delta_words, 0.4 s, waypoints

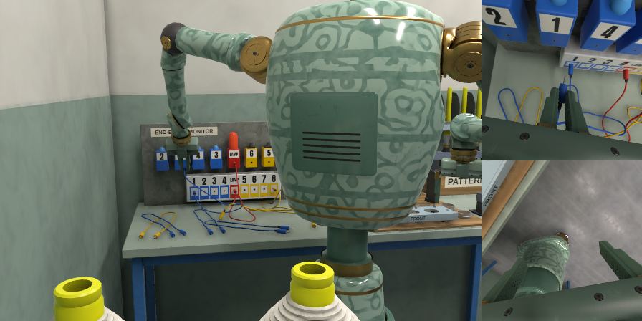R 634 337 1249, 0 100 0, 89 0 -45, 110. L -209 290 1603, 0 87 50, 100 0 0, 12. Base. Camera 470, 0 17 99, 100 1 0

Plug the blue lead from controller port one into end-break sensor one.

R right 0 L left 24 down 1 away 38 ccw 7 tipleft 1 close 12 B500500500
